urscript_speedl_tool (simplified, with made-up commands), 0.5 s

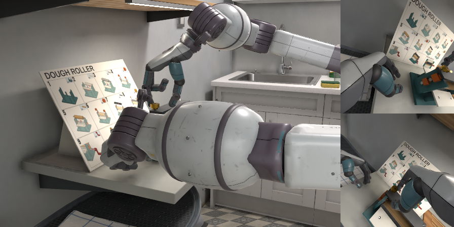R -23 205 1026, -3 100 1, -99 -3 12, 23, tips 22 30 153, 22 91 156, 9 54 93. L -80 327 886, 43 51 75, 90 -28 -33, 24, tips 22 -36 153, 30 -80 155, 6 -80 155. Base. Camera 1249, 0 23 97, 100 0 0

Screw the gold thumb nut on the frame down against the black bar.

right: speedl(in_tool([0.017, -0.045, -0.001, 0.01, 0.00, 0.00]), a=5)
right: rq_move(214)
right: set_thumb([0.000, 0.000, 0.000])
right: set_index([0.001, -0.003, -0.001])
right: set_middle([0.000, 0.000, 0.000])
left: speedl(in_tool([0.000, 0.000, 0.000, 0.00, 0.00, 0.00]), a=5)
left: rq_move(204)
left: set_thumb([0.000, 0.000, 0.000])
left: set_index([0.000, 0.000, 0.000])
left: set_middle([0.000, 0.000, 0.000])
set_base([0.000, 0.000, 0.000])
